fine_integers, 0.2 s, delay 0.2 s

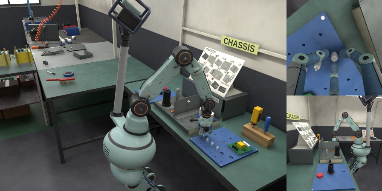R 365 -143 20, -1 1 -100, 87 50 0, 26, tips 0 -21 147, 18 10 146, -18 10 147. Base. Camera -565 -1111 961, 40 80 -45, 90 -45 0
36481,-14349,2040,-15660,-27099,-74,2553,0,-2093,14684,1803,1025,14640,-1782,1038,14682,0,0,0

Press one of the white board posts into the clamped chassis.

36478,-14353,2048,-15658,-27103,-73,1001,0,-1073,14693,1181,709,14655,-990,570,14704,1,-8,-2
